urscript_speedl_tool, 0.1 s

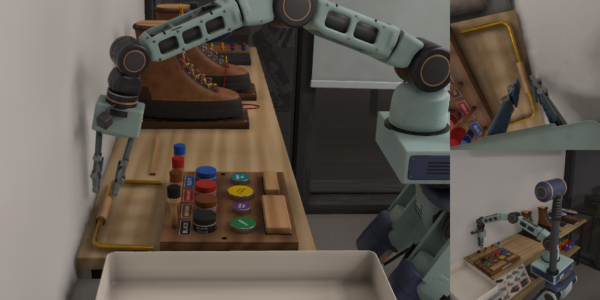R -242 611 1357, -21 98 0, -98 -21 -3, 28. Base. Camera 687, 0 37 93, 100 -1 0

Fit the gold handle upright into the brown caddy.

speedl(in_tool([0.008, -0.013, 0.065, 0.00, 0.00, 0.00]), a=5)
rq_move(203)
set_base([0.000, 0.000, 0.00])
